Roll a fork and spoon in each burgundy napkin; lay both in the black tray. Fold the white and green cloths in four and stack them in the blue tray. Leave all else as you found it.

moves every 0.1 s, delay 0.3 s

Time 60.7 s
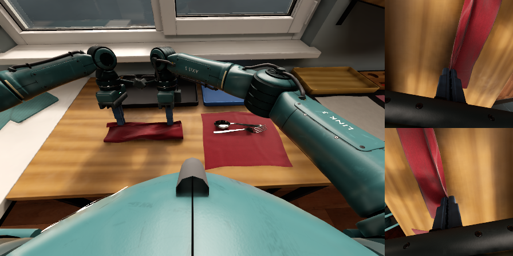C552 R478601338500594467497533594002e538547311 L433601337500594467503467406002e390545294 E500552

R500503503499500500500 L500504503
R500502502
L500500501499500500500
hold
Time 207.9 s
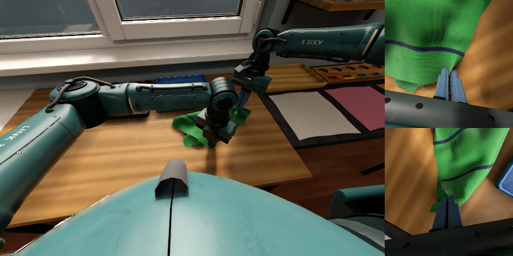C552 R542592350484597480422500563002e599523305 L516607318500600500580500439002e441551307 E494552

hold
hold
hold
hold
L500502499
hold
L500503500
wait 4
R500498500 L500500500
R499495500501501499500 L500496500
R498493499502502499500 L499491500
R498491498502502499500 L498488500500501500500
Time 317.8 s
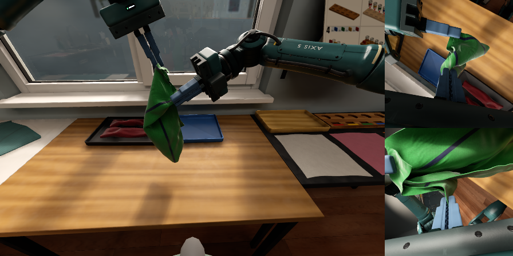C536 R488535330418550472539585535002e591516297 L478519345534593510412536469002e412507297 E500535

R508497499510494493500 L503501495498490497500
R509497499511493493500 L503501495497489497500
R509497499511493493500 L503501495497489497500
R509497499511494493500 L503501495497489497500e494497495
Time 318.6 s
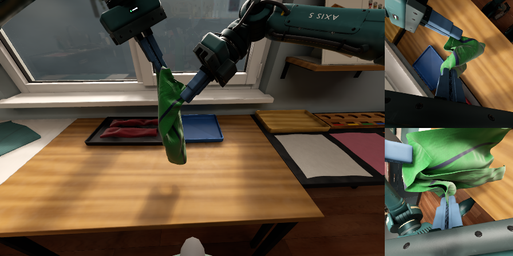C536 R495533329434571477545563564002e588506294 L481521341539591514428540443002e407507294 E500535

R510497499511493493500 L503501495497489497500
R509497500511494493500 L503501495498489497500
R509496500511494493500 L503501495498488497500
R509496500511493493500 L503501495497488497500
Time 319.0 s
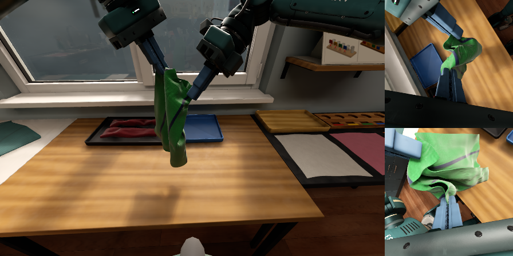C536 R499532328444581483543546578002e587502292 L482521339540590517441540430002e405508293 E500535

R509496500511493493500 L503501495497489497500
R509496501511493493500e499488492 L503501496498489496500
R509496500511494493500 L503501495498489496500
R509496500511494493500 L502501495497489497500
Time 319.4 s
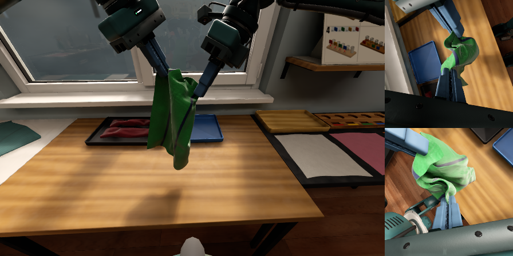C536 R503530328454589493539527588002e587498289 L484521337541589521457539419002e403507292 E500535

R510496501511493493500 L503501495497489497500e498495495
R510496501511493493500 L503501495497489497500
R509495500511494493500 L503501495498488497500
R509495500511494493500 L503501495498488497500
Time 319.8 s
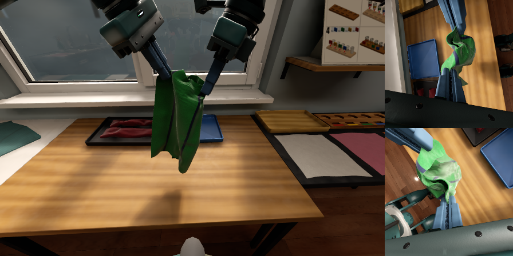C536 R507528329464593504531508595002e587494286 L485522335542587525473538412002e401506290 E500535

R509495501511493493500 L503501495497489497500
R508495501510493493500 L502501495497489497500
R508495501510494493500 L502501496498489497500
R507496500509495494500 L502501496498491497500
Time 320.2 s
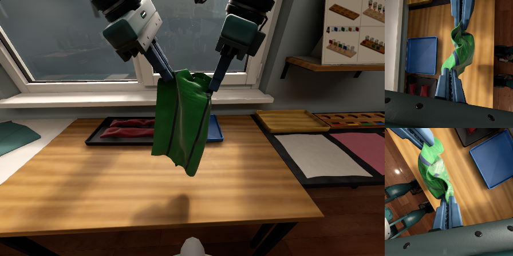C536 R511526329474595518520487597002e589491282 L487522332541586529493535407002e400505289 E500535

R506496500508495495500 L502501496498492497500
R505497501507496496500 L502501497499493498500
R505497501506497496500 L501501498499494499500
R504498501504497497500 L501501498499496499500
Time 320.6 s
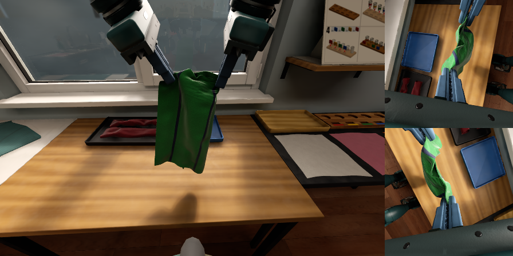C536 R514524329480594528512474596002e590489280 L487523330541585532506532406002e400504287 E500535

R503498500503498498500 L501500498499497499500
hold
R500500500
hold
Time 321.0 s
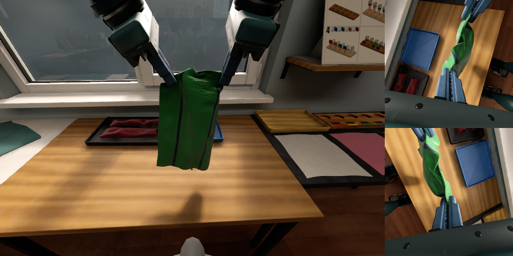C536 R516523329483593534507467594002e591488278 L488523330540585534513531406002e400503287 E500535

hold
hold
E500501
E500513
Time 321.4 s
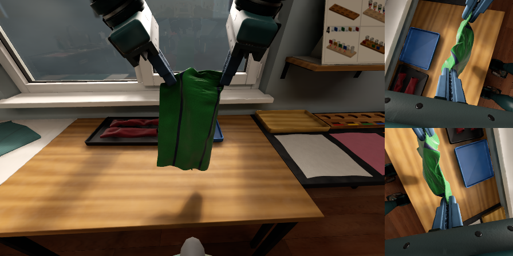C536 R516523329484593534507466594002e591488278 L488523329540585534514531406002e400503287 E500535

E500536
E500558
E500562
E500546
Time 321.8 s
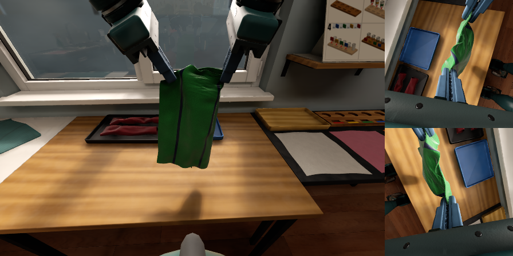C539 R516522330484593534507467594002e591487279 L488522330540585534514531406002e400502287 E500539

hold
hold
hold
hold
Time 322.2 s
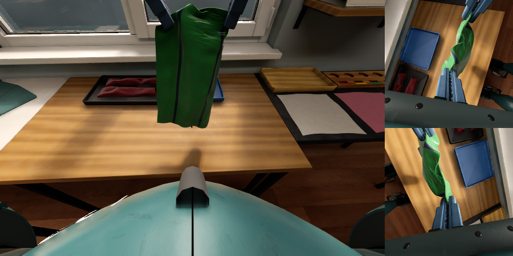C551 R516518332483593534506467594002e591483282 L488518333540585534514531406002e400498290 E500551

hold
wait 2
R500500505501500500500 L500500505501499501500e502497499
R501500511e498499501 L500501511e505496501
R502501518502500500500e497500503 L500501519502499503500
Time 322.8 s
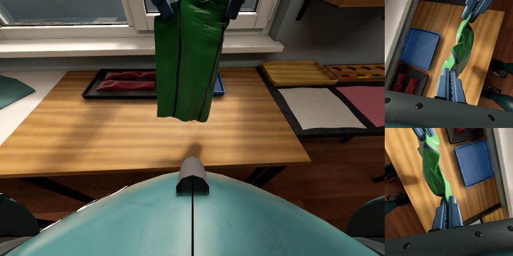C552 R516518333483593534506467594002e591483282 L488517333540585534514531406002e400497290 E500552

R502500524503500501500e497503506 L500501525503499504500
R502501529504500501500e496505508 L500501528503499504500
R503501531504501501500 L500501531504499505500
R502501531504501501500 L500501532504498505500
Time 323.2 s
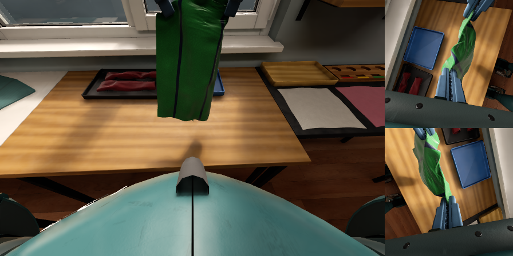C552 R516518340483592536507464593002e589483284 L488518340536586537514534407002e403496292 E500552

R503501532504501501500 L500502532504498505500
R503502532504501501500 L500502531504499505500
R502502531504500501500 L500502531504499505500
R501503531505500501500 L500503531504498503500e516499507
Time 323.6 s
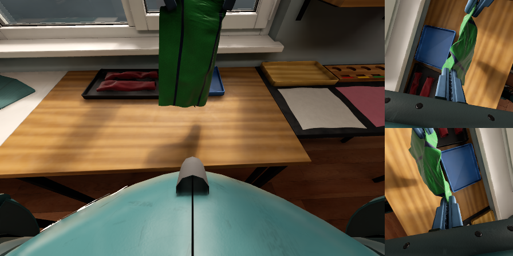C552 R517518354482589542508459591002e586486288 L487518354528586542513540409002e410496296 E500552

R501505531505501500500 L500505531504498501500e514501506
R500506530504501500500 L500506531504499500500
R500506530504501500500 L500507531504499500500
R500507529504501500500 L500506529504499500500
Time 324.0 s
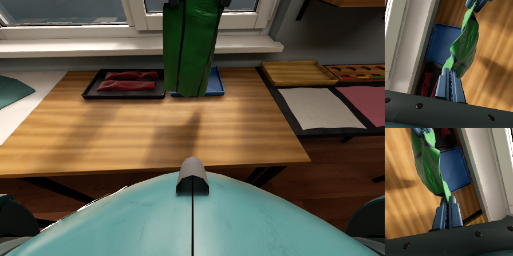C552 R518520368482586547510454588002e582489293 L487520368523585547513545412002e417496299 E500552

R500506525e488504508 L501506525504499500500
R500504519503500500500 L500504519503499500500
R499502513 L500502513
R500502506 L500501506501500500500
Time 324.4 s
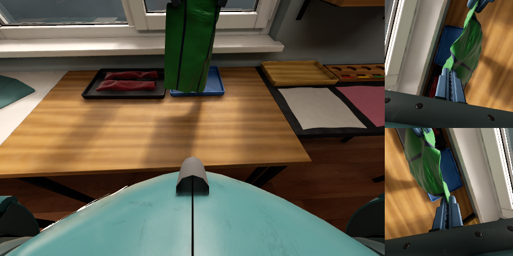C552 R518523380482584551511450586002e577492298 L488523381522583551513549414002e423500303 E500552

L500501501501500500500
hold
R500499500 L500499500
hold
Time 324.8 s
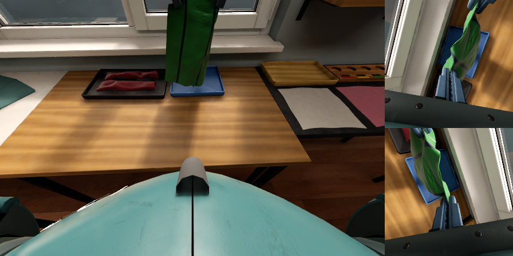C552 R518524384482583553510448585002e575493299 L487524384522582553514551415002e425501304 E500552

hold
R500501498 L500501498
R500503497 L500503497
R500506495 L500506495
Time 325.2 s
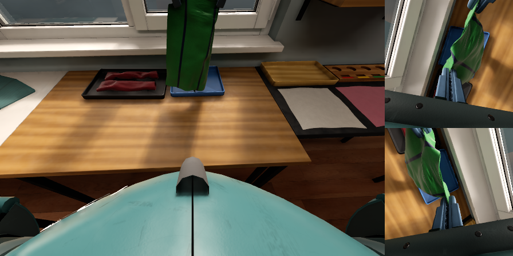C552 R518523384482583553511448585002e575493299 L487524384522582553514551415002e425501304 E500552

R500508493 L500508493
R501509491 L499510492499500500500
R501510490 L500511490
R500512489499500500500 L500513488
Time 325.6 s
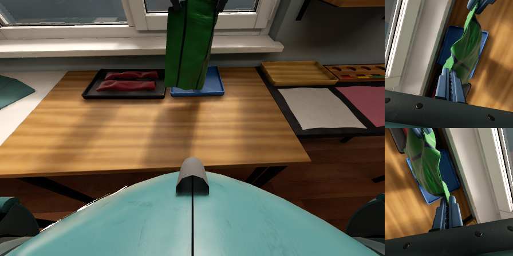C552 R518526382482583553511448585002e578493298 L488526382522582553514551415002e422501304 E500552

R500514487 L499514487e488500496
R500516485499500500500 L500515485499500500500e489500496
R500517484 L500516483e488502496
R500518482499500500500 L500518482499501500500e487504497
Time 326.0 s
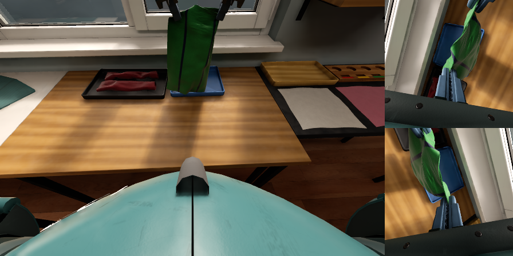C552 R518531377482583552511449585002e582493297 L487532377522582552514550415002e418502303 E500552

R500518480 L499518481499501500500e487503496
R500517479499500500500 L500518479498500500500
R501518479498499500500 L500518479498500500500
R500518480 L499518480
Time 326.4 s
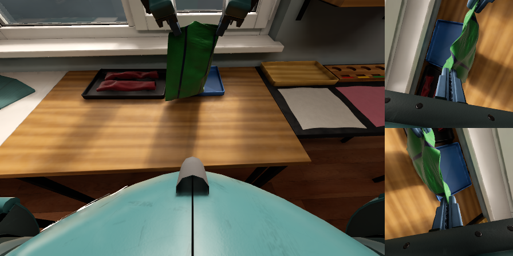C552 R518539369482584551511450586002e587494294 L487539369522583551513549414002e412503301 E500552

R500518480499500500500 L500517479499500500500
R500517479499500500500 L500517479499500500500
R500517479498500500500 L500517479498501500500
R500517479 L499517480
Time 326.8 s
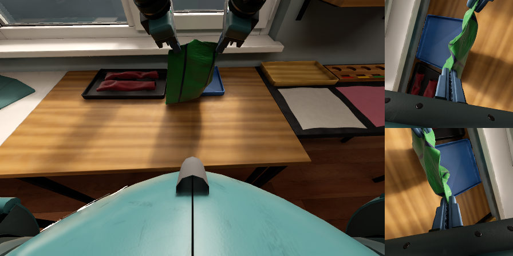C552 R518547360482585550510452587002e591494292 L487547360522584549513548413002e408505300 E500552

R500517479499500500500e505499496 L499518479498500500500e494501497
R500518480498499500500e504499496 L500518479
R501518481 L500518480499500500500
R501518480498500500500 L500519481498501500500
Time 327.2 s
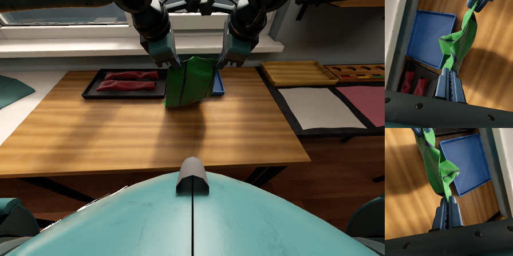C552 R518555350482586548510453588002e594495291 L487555351523585547512545412002e404507298 E500552

R500519480498500500500 L500519481498501500500
R500520481498499500500 L499519480498500500500
R500519481498499500500 L499519481498500500500
R500519480498500500500 L500519481498501501500
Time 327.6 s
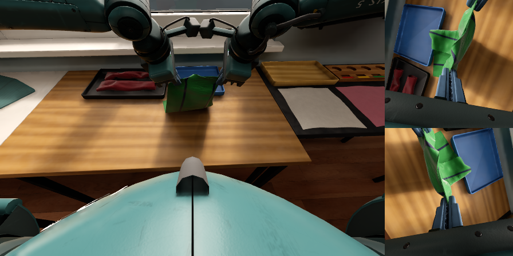C552 R518563342481587545510456589002e596496290 L488563342523586545512544411002e402509298 E500552

R500519480498500500500 L500519480498501501500
R500519481498500500500e499501502 L500519480498500500500e499503501
R500519481498499500500 L500519481498500500500
R500519481498499499500 L499519481498501500500
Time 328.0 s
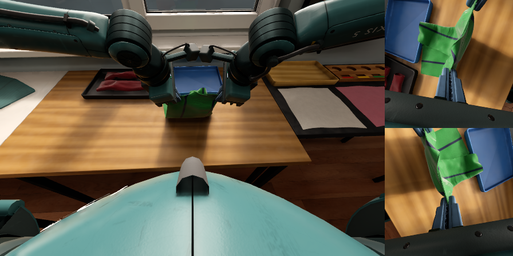C552 R518571333481588543509458590002e597498291 L488572333523587543511541410002e401511299 E500552

R501519481498500500500 L500519480497501500500
R500519481498500500500 L499519481
R500519481498499500500 L499520481498500500500
R500520481498499500500 L500520481498500500500
